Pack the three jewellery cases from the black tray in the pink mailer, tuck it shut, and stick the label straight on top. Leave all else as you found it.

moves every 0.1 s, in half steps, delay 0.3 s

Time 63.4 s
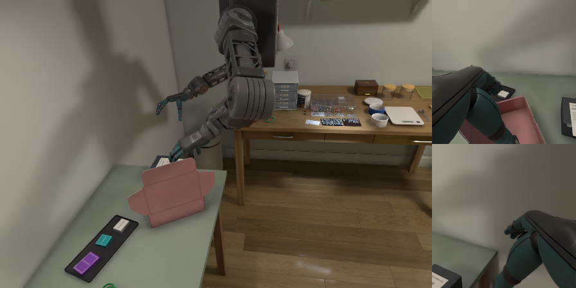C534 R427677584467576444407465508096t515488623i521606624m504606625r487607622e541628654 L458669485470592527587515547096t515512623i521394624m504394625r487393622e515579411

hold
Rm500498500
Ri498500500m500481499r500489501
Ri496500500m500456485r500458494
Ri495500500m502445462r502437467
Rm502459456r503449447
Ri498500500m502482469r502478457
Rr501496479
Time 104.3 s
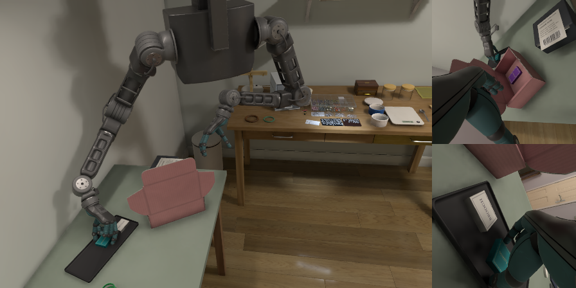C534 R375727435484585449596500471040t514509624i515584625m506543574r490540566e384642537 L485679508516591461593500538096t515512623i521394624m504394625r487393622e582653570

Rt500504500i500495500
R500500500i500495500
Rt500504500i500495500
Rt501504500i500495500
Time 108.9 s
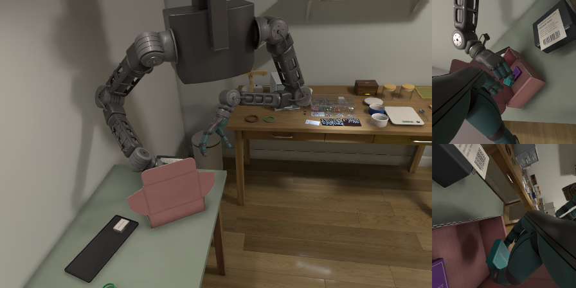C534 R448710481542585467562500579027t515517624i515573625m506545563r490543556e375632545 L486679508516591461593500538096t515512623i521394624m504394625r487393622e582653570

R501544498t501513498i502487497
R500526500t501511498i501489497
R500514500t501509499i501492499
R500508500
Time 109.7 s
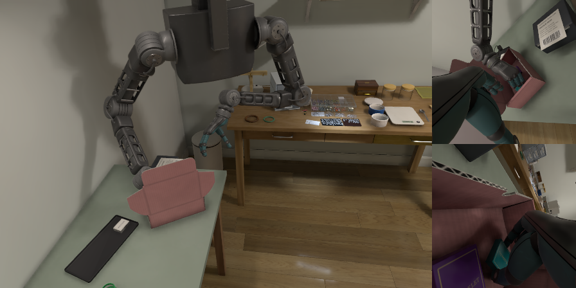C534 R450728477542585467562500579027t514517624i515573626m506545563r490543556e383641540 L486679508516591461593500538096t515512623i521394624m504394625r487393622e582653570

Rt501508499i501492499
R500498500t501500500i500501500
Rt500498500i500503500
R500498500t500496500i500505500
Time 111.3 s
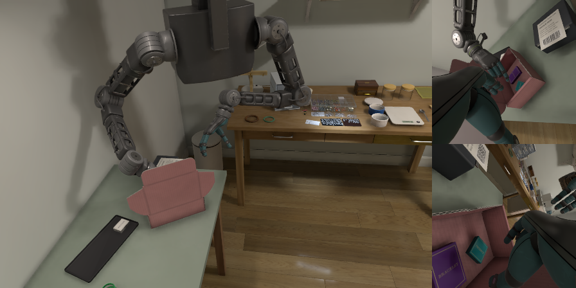C534 R442707474539585464568500574042t514508624i515585626m506543574r490540565e374630545 L486679508516591461593500538096t515512623i521394624m504394625r487393622e583653570

R421498464502538501500
R424500467502538501500
R429504473499538502500
R431506478499538502500
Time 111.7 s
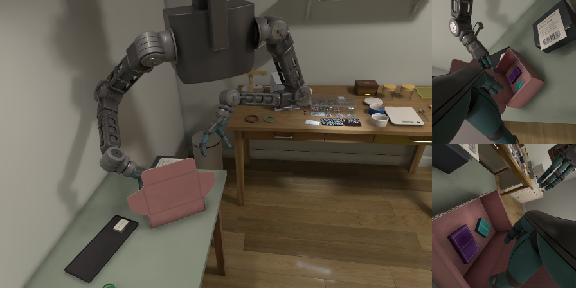C534 R424701463527585455587499550042t514508624i515585626m506543574r490540566e373628550 L486679508516591461593500538096t515512623i521394624m504394625r487393622e583653570

R437510482502538501500
R440512483502538501500
R446514484500538500500
R451516488499538502500
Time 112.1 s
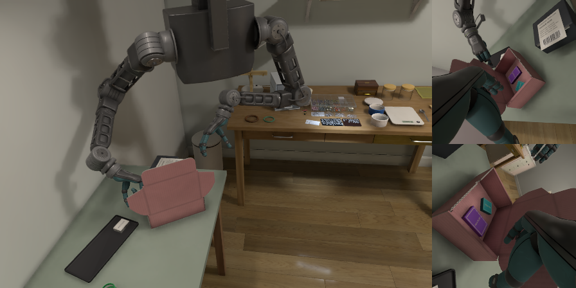C534 R409702457514586450596499526042t514508624i515585626m506543574r490540566e375628555 L486679508516591461593500538096t515512623i521394624m504394625r487393622e583653570

R459518490501538502500
R465522492502538501500
R475524493500536500500
R485526496500534500500
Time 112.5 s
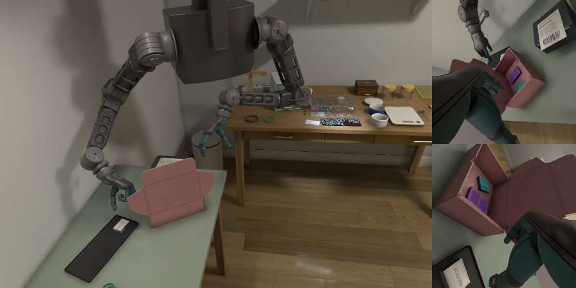C534 R395705453498586449600499494042t514508624i515585626m506543574r490540566e379630559 L486679508516591461593500538096t515512623i521394624m504394625r487393622e582653570

R492524498502530501500
R496518499501522502500
R499510498499512502500
hold
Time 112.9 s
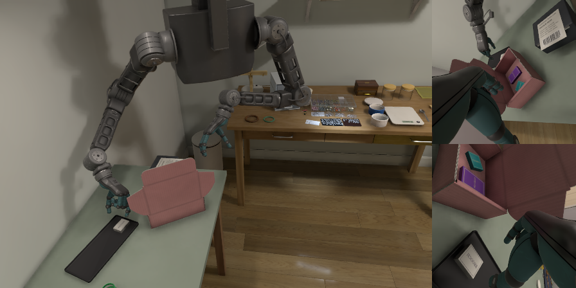C534 R388710452484587452595499467042t514508624i515585626m506543574r490540566e384633562 L486679508516591461593500538096t515512623i521394624m504394625r487393622e582653570

R500500500
hold
hold
R500514500
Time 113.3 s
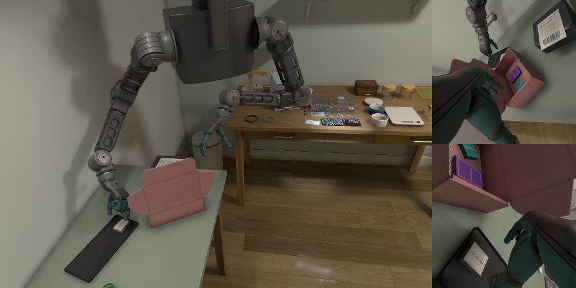C534 R387713452479587455590500457042t514508624i515585626m506543574r490540566e386634563 L486679508516591461593500538096t515512623i521394624m504394625r487393622e582653570

R499532502
R499548502500498500500
R499556502
R498548499
R500534500
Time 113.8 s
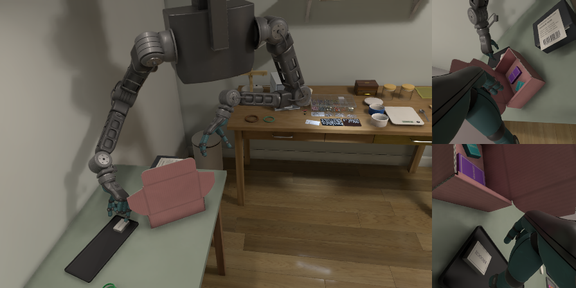C534 R387716452479587455591500458042t514508624i515585626m506543574r490540566e387636562 L486679508516591461593500538096t515512623i521394624m504394625r487393622e582653570

R500520500
R500510500
hold
R500502500
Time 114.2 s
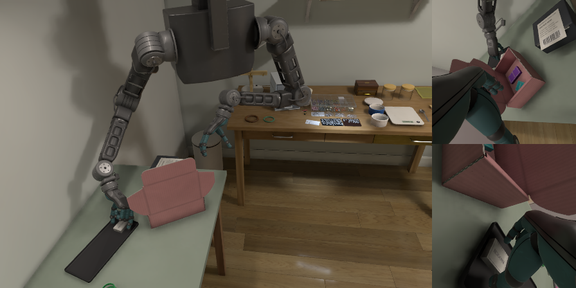C534 R387726452479587454591500458042t514508624i515585626m506543574r490540566e390640558 L486679508516591461593500538096t515512623i521394624m504394625r487393622e582653570

Rt501501500
hold
Rt501508500i501493500m500500499r500501499
R500500500t501515499i501486499m500500497r500500497
Rt502518498i502482498
R499500502t502518497i502483497m500500497r500500497
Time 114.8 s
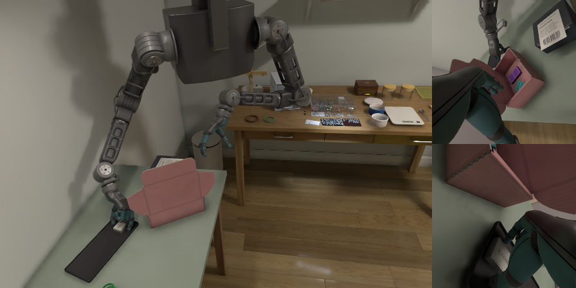C534 R387727452479587455591500458041t514508624i515585626m506543574r490540566e391640557 L485679508516591461593500538096t515512623i521394624m504394625r487393622e582653570

Rt501515497i501486497m500500497r500500497
Rt501514497i501486497m500500497
Rt501514497i501485497m500500497r500501497
Rt501515497m500500497r500501497
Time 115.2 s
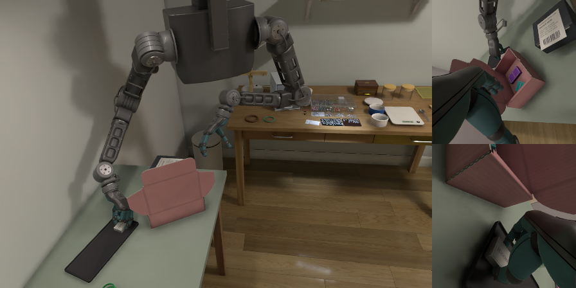C534 R387727453479587455591500458020t515522623i516572624m506543571r490540562e390640558 L486679508516591461593500538096t515512623i521394624m504394625r487393622e582653570

Rt501509499i501490499m500500497
Rt501505500i501495500m500500497r500501497
Ri501494499r500501498
Rt500506499m500501498r500501499
Rr500501500
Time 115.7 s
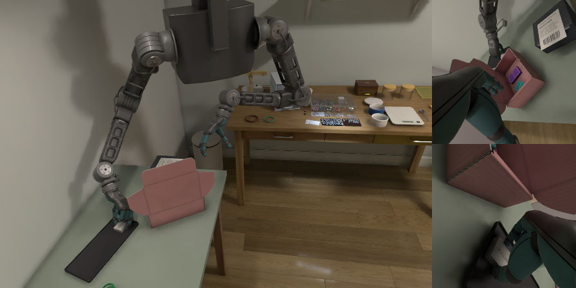C534 R387727453479587455591500458020t515523624i515571625m506543566r490541558e390640558 L486679508516591461593500538096t515512623i521394624m504394625r487393622e582653570

hold
R500498500
R500490500
R500478500500498500500
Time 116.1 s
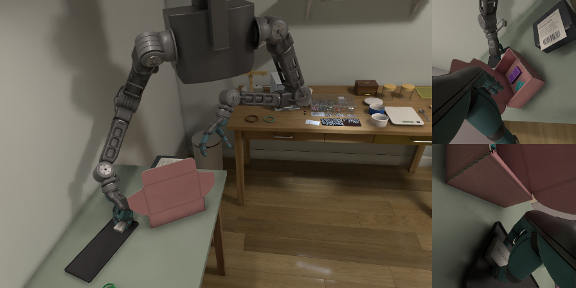C534 R387727453479587455591500458021t515522624i516572625m506544563r490542556e390640558 L486679508516591461593500538096t515512623i521394624m504394625r487393622e582653570

R503458503500492500500
R508438507500486500500
R520428518500476500500
R532428526500468500500
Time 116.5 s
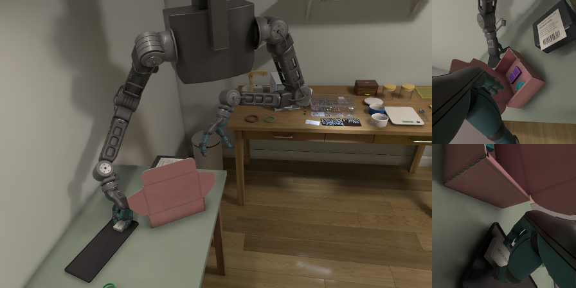C534 R387725453479587455591500459021t515522624i516572625m506544563r490543557e390639559 L486679508516591461593500538096t515512623i521394624m504394625r487393622e582653570

R546438534501464498500t501507499
R561450541501462498500t501509498i501491498
R574466547498462499500t501511498i501490498e484468520
R580480546498462499500t501512498i501488498r500500499
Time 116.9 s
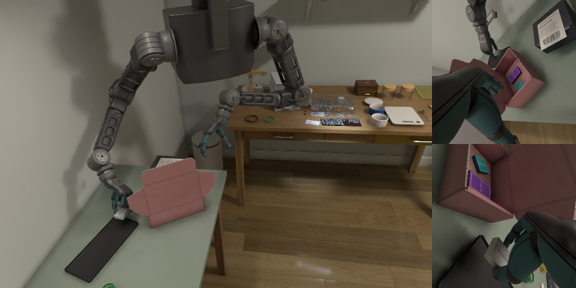C534 R392710456487587452597500475021t515522624i516572625m506544563r490543557e384632563 L486679508516591461593500538096t515512623i521394624m504394625r487393622e583653570

R584490541500462500500t501514497i501487497m500501499
R583500537501462498500t501508499i501492499
R578508533501464498500t500505499i501494499
R569514528500466500500
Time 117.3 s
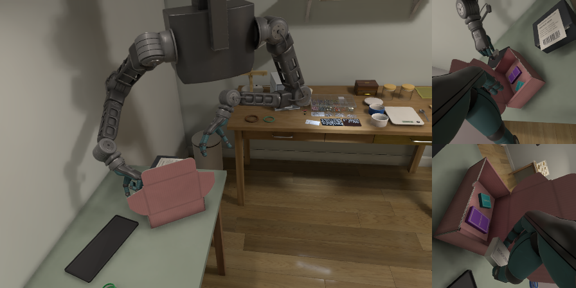C534 R405703464499586450600500499021t515522624i516571625m506544563r490543557e380625568 L486679508516591461593500538096t515512623i521394624m504394625r487393622e583653570

R550514521500474500500t500506499m500500501r500500501
R532510513501484498500i500494499
R516506509501492498500
hold
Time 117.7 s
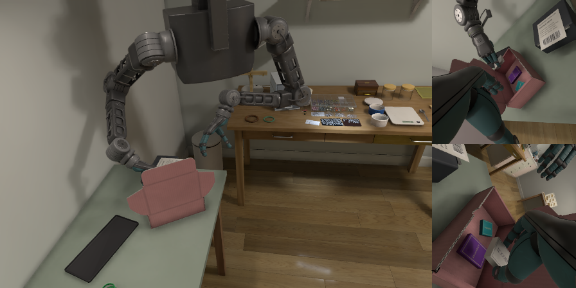C534 R425704473515586452595500530022t515522624i516572625m506545562r490543556e378625565 L486679508516591461593500538096t515512623i521394624m504394625r487393622e582653570

hold
hold
R502512494
R506526487
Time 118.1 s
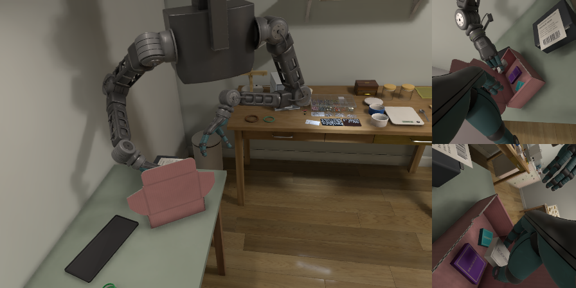C534 R430705475519586453593500537022t515522624i515572625m506545563r490543557e378626563 L486679508516591461593500538096t515512623i521394624m504394625r487393622e582653570

R510542480
R511554478
R506558485
R504556493
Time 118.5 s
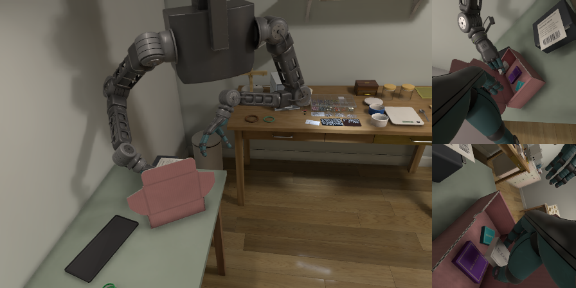C534 R430709473519586453593500537022t515522624i515572625m506545563r490543557e378627562 L486679508516591461593500538096t515512623i521394624m504394625r487393622e582653570

R502544499t500508499i501492499
R501528498t500506499i501494499
R500516500
R500508500
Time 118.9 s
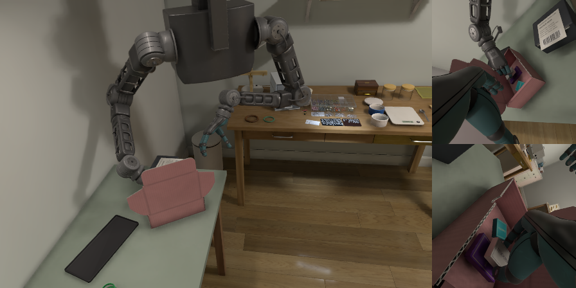C534 R432720470519586453593500537022t515522624i515572625m506545563r490543557e382634556 L486679508516591461593500538096t515512623i521394624m504394625r487393622e582653570

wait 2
Lm500501500
Li498500500m500515500r500508501
Li496500500m500547485r500538496
Li495500500m501555465r502563471
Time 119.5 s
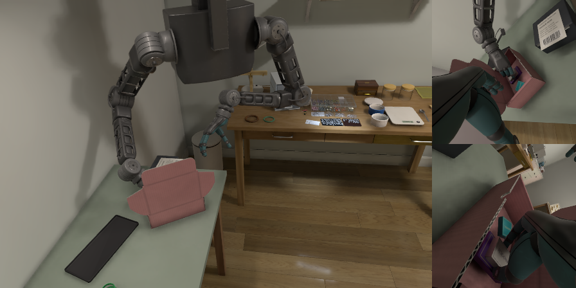C534 R432724470519586453593500537022t514522624i515571625m506545563r490543557e383636555 L486679508516591461593500538096t515512623i521394624m504394625r487393622e582653570

Lm502541453r502553450
Li498500500m502517464r503527454
Lm501505483r501505473
R500502500 Lm501502495
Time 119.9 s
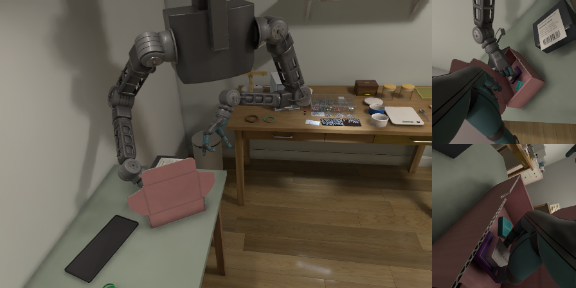C534 R432724470519586453593500537022t514522624i515572625m506545563r490543557e383636555 L486679508516591461593500538076t515512623i517395624m505447601r488447606e582653570

Lr500499495
Rt500503500i500497500 Lm500500499
R500500500t501500500i500499500 Lr500500499
R500498500t500498500i500502500
